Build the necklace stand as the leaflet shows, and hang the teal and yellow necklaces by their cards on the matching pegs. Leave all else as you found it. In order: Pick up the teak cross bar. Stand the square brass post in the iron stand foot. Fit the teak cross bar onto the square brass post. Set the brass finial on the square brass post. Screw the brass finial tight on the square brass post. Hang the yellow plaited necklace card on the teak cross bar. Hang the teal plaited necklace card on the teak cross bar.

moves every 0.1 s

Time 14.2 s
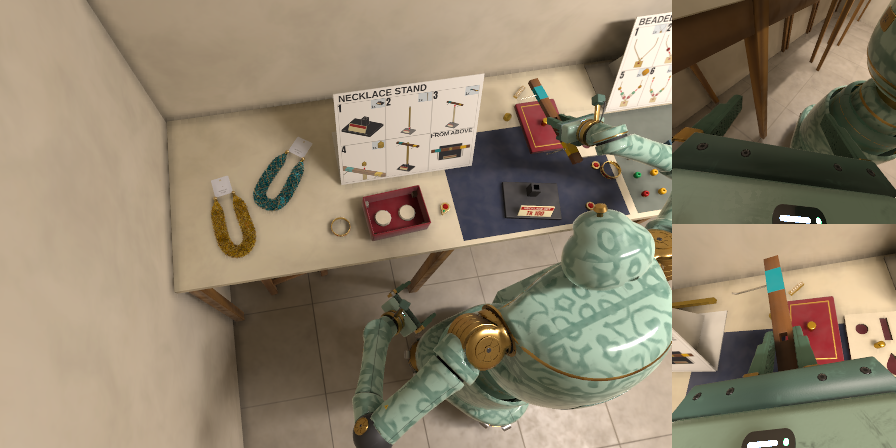C571 R659786428478567571595500530026e739771373 L565844306571549550554507416110e520777217

L515468473504538499500e479482519
L512470473505535499500e481483520
L508474474505532498500
L505477476504528498500
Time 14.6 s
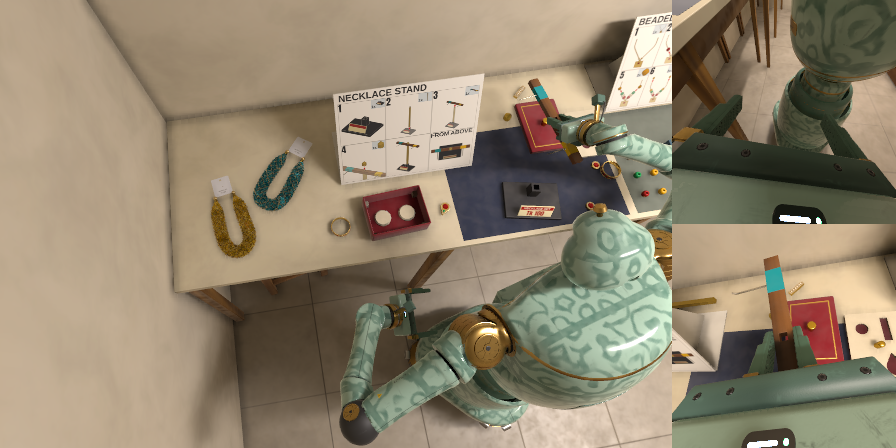C571 R659786428478567571595500530026e739771373 L569832295587547513507514401110e512770225

L502481480503523498500
L501487485503517499500
L500492491502511499500
hold
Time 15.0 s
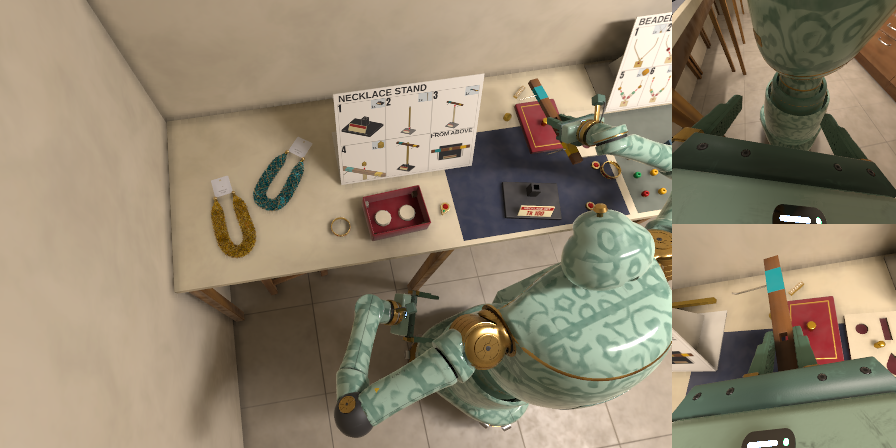C571 R659786428478567571595500530026e739771373 L570827289589546495486517403110e509767229

L500499499
hold
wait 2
L499499501502501500500
L497499504505502501500
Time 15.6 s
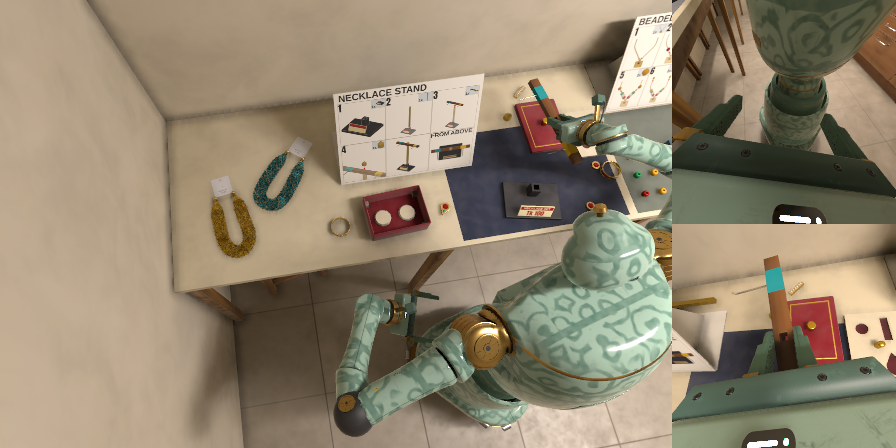C571 R659786428478567571595500530026e739771373 L569827289589545495485518403110e509767230

L495498508510504503500
L492498512514506504500
L489497515519508505500
L486495519523511506500
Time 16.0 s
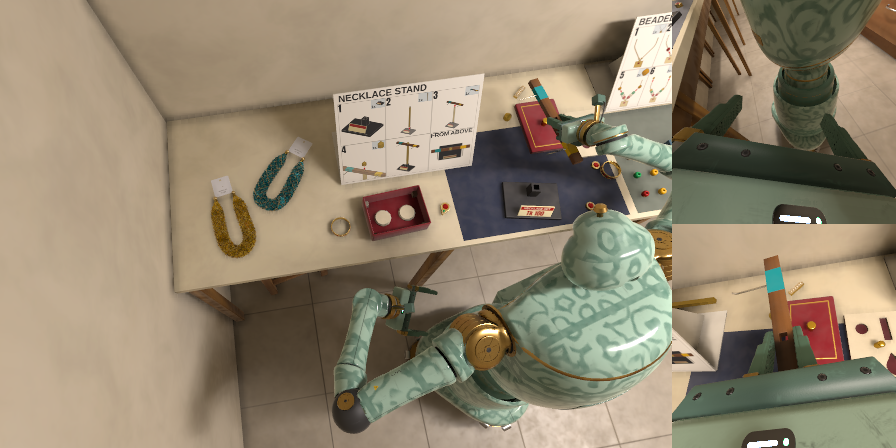C571 R659786428478567571595500530026e739771373 L566826294586551497475536410110e508767231

L484492522526513508500e498503505
L481490526529514510500e499505504
L480488529532516511500e498504505
L478485530534519513500e497503507
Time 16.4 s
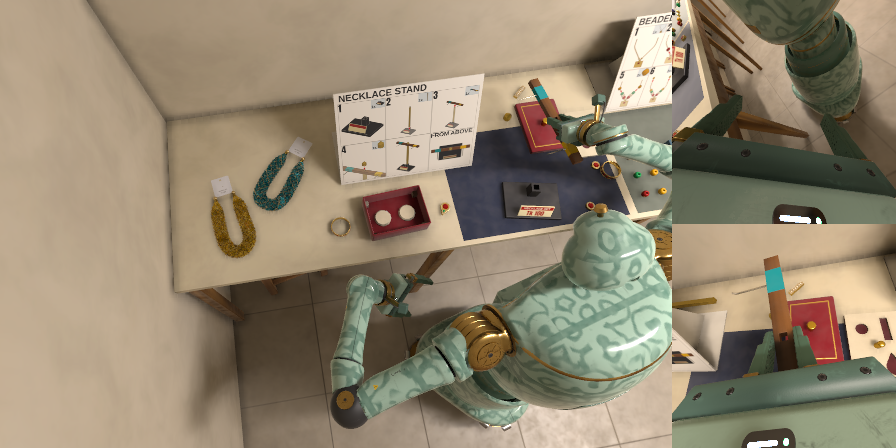C571 R659786428478567571595500530026e739771373 L558821305578563504451564441110e507768234

L476481532536520515500e497502508
L475477533536522516500e496501508
L474472534536523518500e496502509
L474468533536523520500e497501509
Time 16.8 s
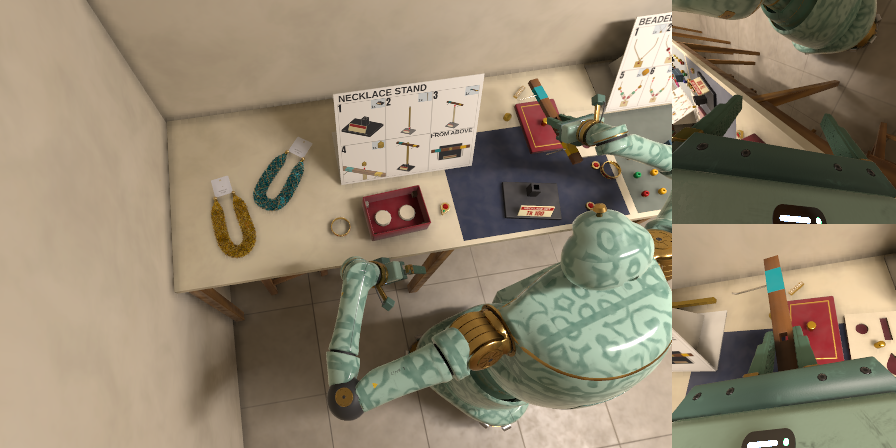C571 R659786428478567571595500530026e739771373 L549813318566573516427568491110e505769238

L474465531535524522500e497501508
L475461529533524524500e496499509
L476458527532523525500e497498509
L477456525530522525500e497497508
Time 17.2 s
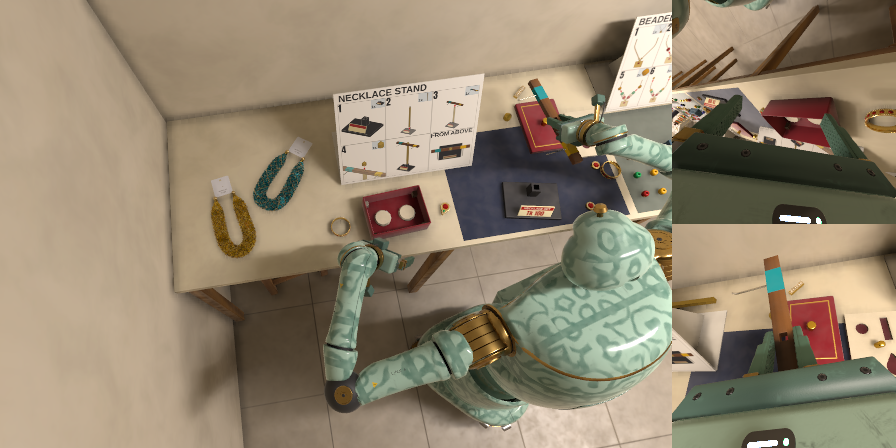C571 R659786428478567571595500530026e739771373 L536795332547580537418523552110e503768242

L479455520527521525500e497496508
L481456517524519526500e497496508
L483457514522517525500e497497507
L486458510520515523500
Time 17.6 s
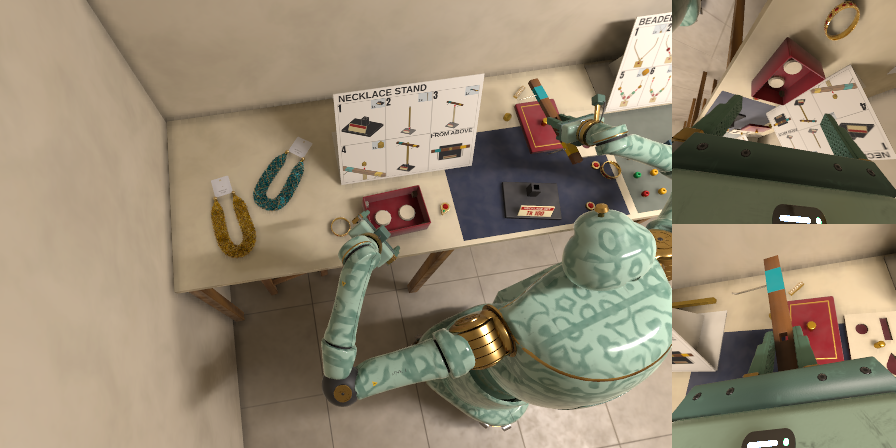C571 R659786428478567571595500530026e739771373 L528776340530577556439471573110e502765245

L488462508517512521500
L490465505514510519500e499494503
L492470503511508517500e498498504
L493477502509507514500e499498503
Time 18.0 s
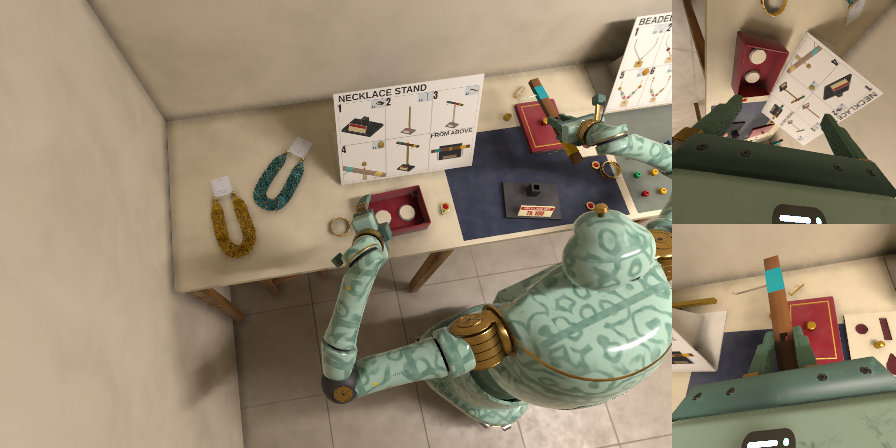C571 R660786428478567571595500530026e739771373 L523761342518571568464440571110e501763246

L495483502507505510500e500498501
L497488500504502506500e500498501
L500495499502501502500e500500500
Le500501501
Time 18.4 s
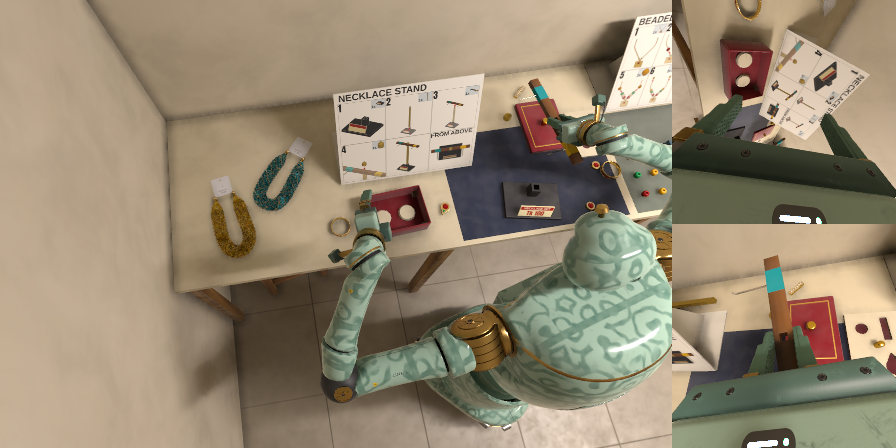C571 R660786428478567571595500530026e739771373 L522756343514568572474432569110e501762247

L500500500
hold
R501499499
hold
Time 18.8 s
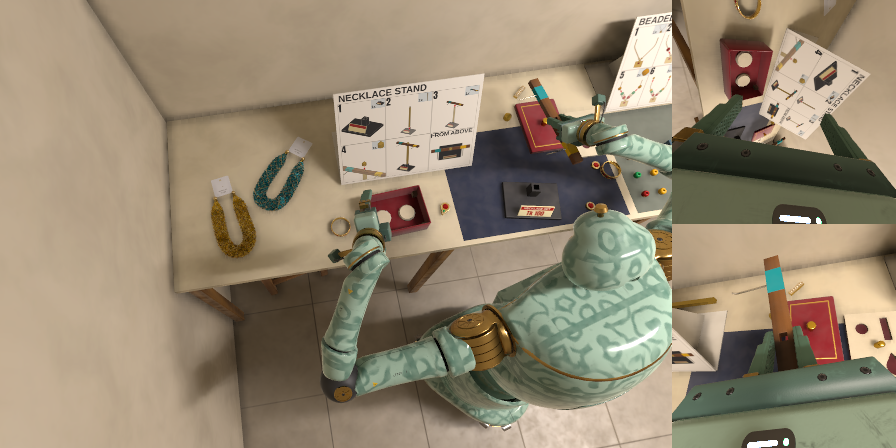C571 R659786428478567571595500530026e739771373 L522756343515567572474432569110e501763247

hold
B501505496
B503514489
B505524482
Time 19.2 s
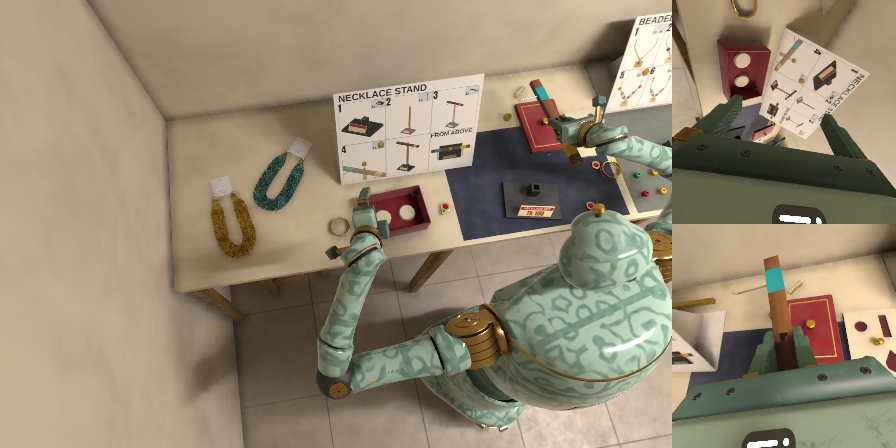C571 R660786427479567571596500529026e738771371 L521755344516567572475432569110e498763248

B508533475
B510541469
B512549464
B514555459
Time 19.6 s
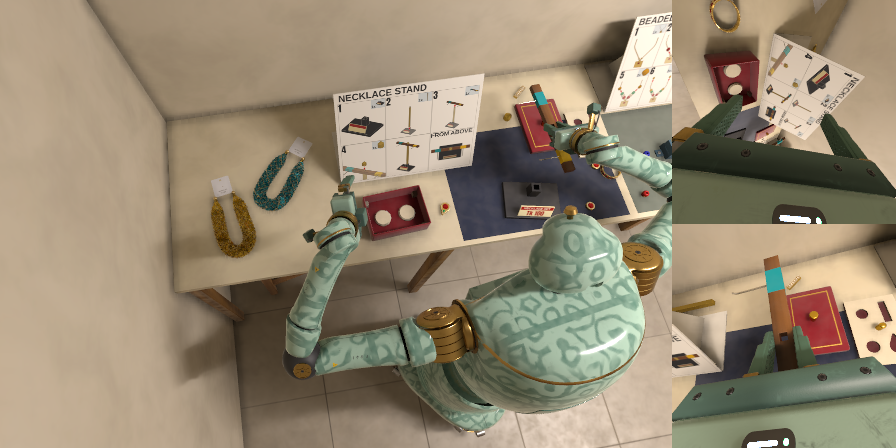C571 R656786421486567573598500519026e729771359 L509756353523567570483432571110e480763258

B515560455
B516564452
B517566450
B517567450
